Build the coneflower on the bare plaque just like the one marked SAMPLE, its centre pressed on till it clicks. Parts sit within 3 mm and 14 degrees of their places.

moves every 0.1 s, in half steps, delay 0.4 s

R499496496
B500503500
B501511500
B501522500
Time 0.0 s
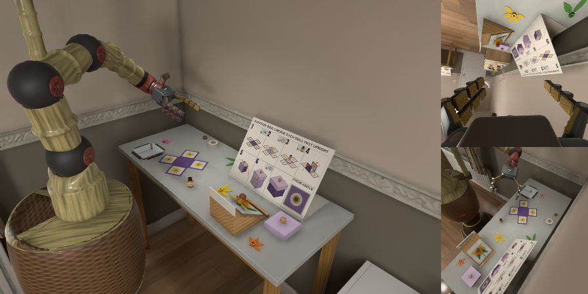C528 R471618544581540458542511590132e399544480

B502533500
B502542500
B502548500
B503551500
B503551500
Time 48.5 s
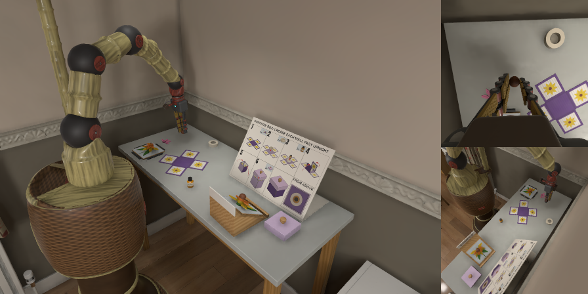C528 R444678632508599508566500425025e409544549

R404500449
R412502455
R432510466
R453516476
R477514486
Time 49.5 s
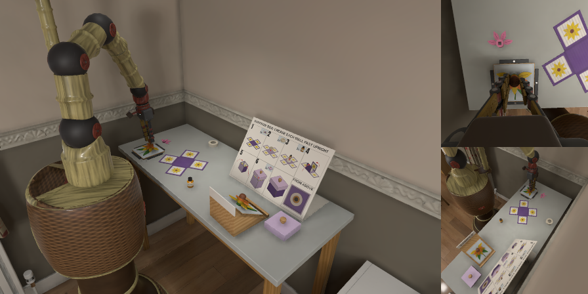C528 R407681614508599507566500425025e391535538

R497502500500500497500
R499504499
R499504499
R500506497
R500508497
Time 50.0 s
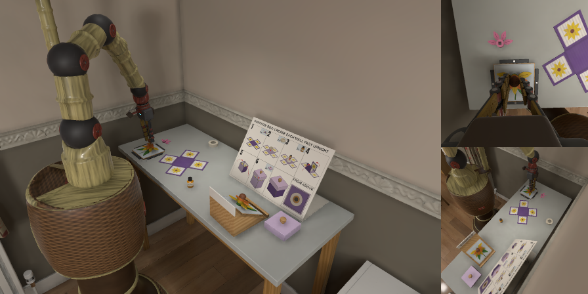C528 R407682614508599507566500425025e391536538

R499510499
R499510499
R499510499
R499514499
R499516499
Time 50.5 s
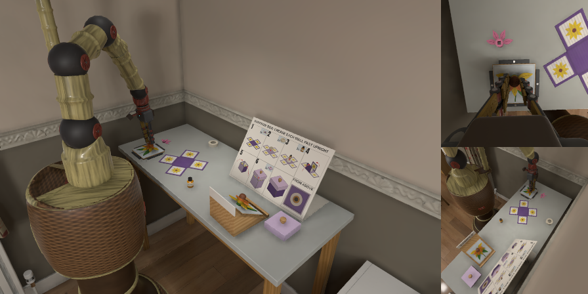C528 R407684614509599507566500425025e391538539

R499518499
hold
hold
hold
hold
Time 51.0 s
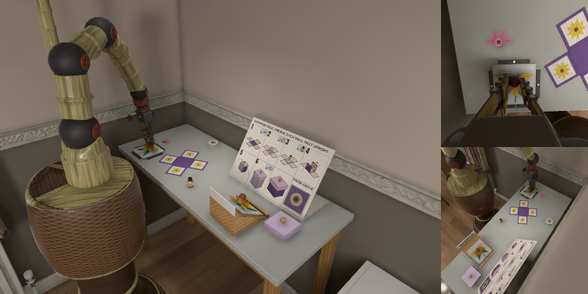C528 R407686614509599507566500425025e391539540

R499502499
R499496499
R499492499
R499490499
hold
R499492499
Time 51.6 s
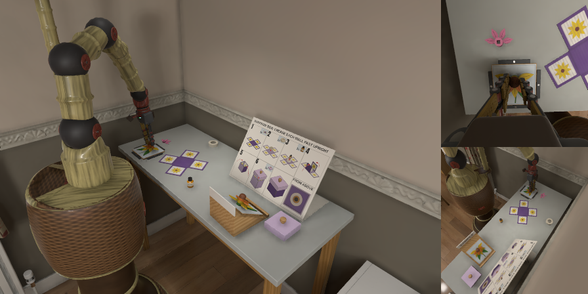C528 R407686614509599507566499425024e391539541

hold
hold
R499490499
R499486499
R500486497
R499490496
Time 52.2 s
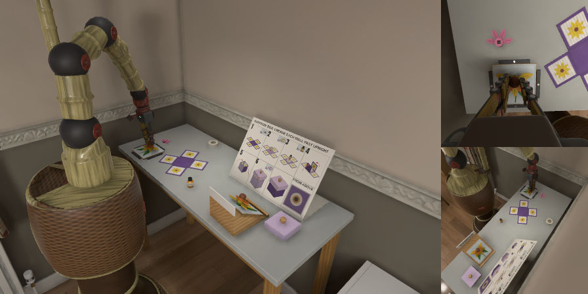C528 R407685614509599507566500425025e391538540

R499492496
hold
hold
hold
hold
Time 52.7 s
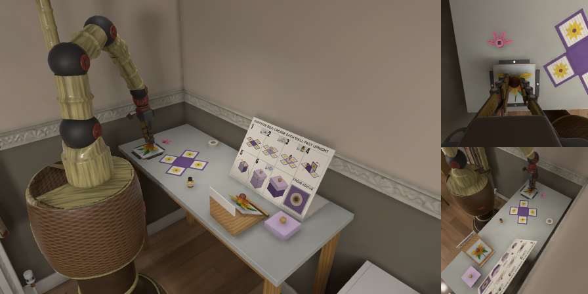C528 R407683614509599507566500425025e391537539

hold
R501498499
hold
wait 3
R497498497499500501500
R497502497500500503500
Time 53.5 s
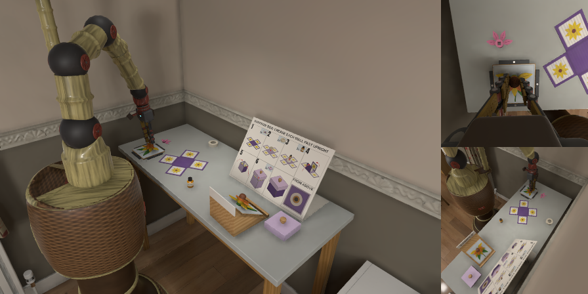C528 R407683614509599507566500425025e391537539

R497506497
R499510496
R497508497
R499506499500500500515
R499502499
hold
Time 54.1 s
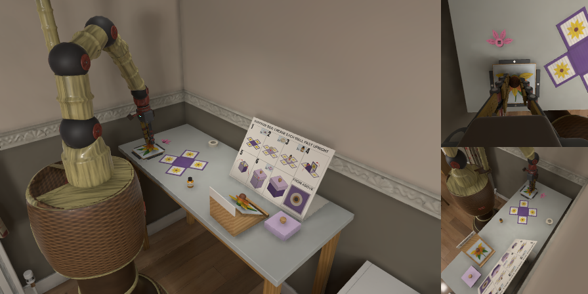C528 R407685614507599507566500425025e391538540

hold
hold
hold
hold
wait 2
R499496499
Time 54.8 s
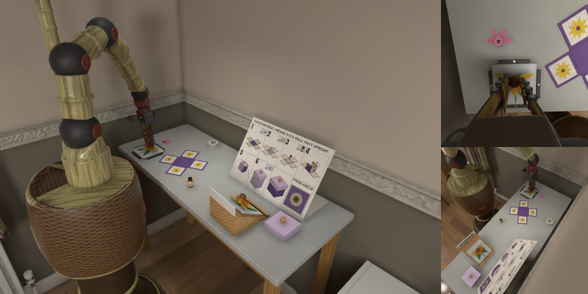C528 R407686614507600507566500425024e391538540

hold
hold
R499494499
R499480499497500503500
R497468500493500507500
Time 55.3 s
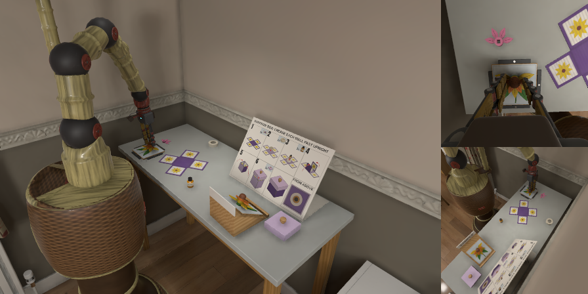C528 R407687614507600507566500425040e391539540

R499464501490500510500
R497472503489500511500
R497480503494500509500
hold
hold
R499496496500500500460
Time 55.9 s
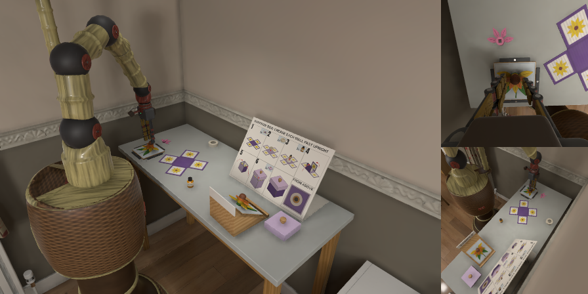C528 R407681615501600501566500425040e393537541

hold
hold
hold
hold
hold
